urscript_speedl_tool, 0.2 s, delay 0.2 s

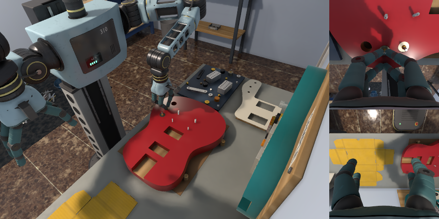R -305 363 297, 0 100 0, 60 0 80, 112, tips 19 -66 131, 19 66 131, -19 66 131, -19 -66 131. L -51 625 662, 0 100 0, -61 0 -79, 1, tips 19 9 131, 19 -8 131, -19 -7 130, -19 4 131. Base. Camera 684, -5 71 71, 100 7 0

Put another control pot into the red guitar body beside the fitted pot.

speedl(in_tool([0.000, 0.000, 0.000, 0.00, 0.00, 0.00]), a=5) # right
rq_move(0) # right
set_thumb([0.000, 0.000, 0.000]) # right
set_index([0.000, 0.000, 0.000]) # right
set_middle([0.000, 0.000, 0.000]) # right
set_ring([0.000, 0.000, 0.000]) # right
speedl(in_tool([0.000, 0.000, 0.000, 0.00, 0.00, 0.00]), a=5) # left
rq_move(247) # left
set_thumb([0.000, 0.029, 0.006]) # left
set_index([0.000, -0.041, 0.013]) # left
set_middle([0.000, -0.039, 0.011]) # left
set_ring([0.000, 0.041, 0.013]) # left
set_base([0.000, 0.000, 0.00])
